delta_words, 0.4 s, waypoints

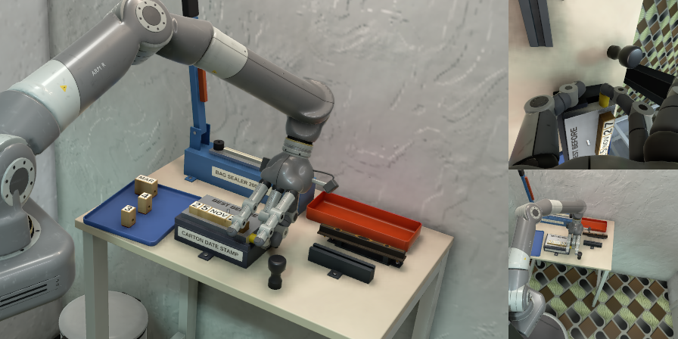R 99 845 1322, -21 91 -35, -47 -41 -78, 24, tips 0 -25 176, 30 125 157, 0 22 178, -30 123 159. Base. Camera 903, 3 46 89, 100 -7 0

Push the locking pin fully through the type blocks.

R left 4 down 1 away 2 cw 1 open 3t500501500i500500500m500503501r500502498
